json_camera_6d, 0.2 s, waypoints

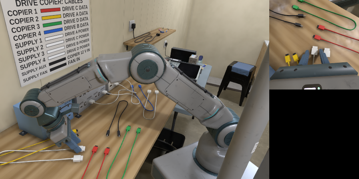R -211 203 708, 40 73 55, 30 47 -83, 36. Base. Camera 548, 6 -88 -47
{"arm": {"position": [-0.211, 0.203, 0.708], "rotation": [0.868, -0.496, 0.028, 0.295, 0.469, -0.832], "gripper": 0.036}, "base": [0.000, 0.000, 0.000]}

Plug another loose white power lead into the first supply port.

{"arm": {"position": [-0.212, 0.212, 0.713], "rotation": [0.869, -0.494, 0.030, 0.296, 0.470, -0.832], "gripper": 0.036}, "base": [0.000, 0.000, 0.000]}
